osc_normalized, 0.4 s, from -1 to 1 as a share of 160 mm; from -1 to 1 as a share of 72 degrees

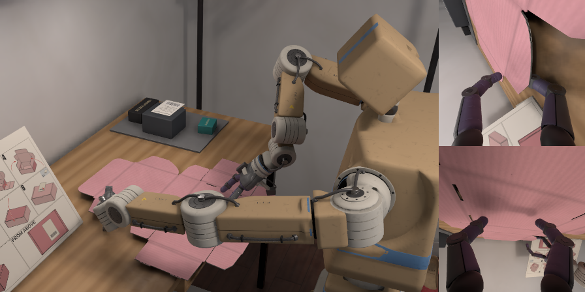R 427 -25 36, 64 15 -75, -22 97 0, 86, tips 0 -52 147, 0 51 146. L 692 152 40, 54 -65 -53, -20 52 -83, 35, tips 0 26 146, 0 -25 146. Base. Camera -17 1110 897, 33 -81 -49, -92 -39 3

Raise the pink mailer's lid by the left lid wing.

[0.040, 0.000, -0.151, 0.006, -0.036, 0.011, -0.37, 0.000, 0.000, 0.000, 0.000, 0.000, 0.000, 0.000, 0.000, 0.000, 0.000, 0.000, 0.000, 0.45, 0.000, 0.000, 0.000, 0.000, 0.000, 0.000, 0.000, 0.000, 0.000]
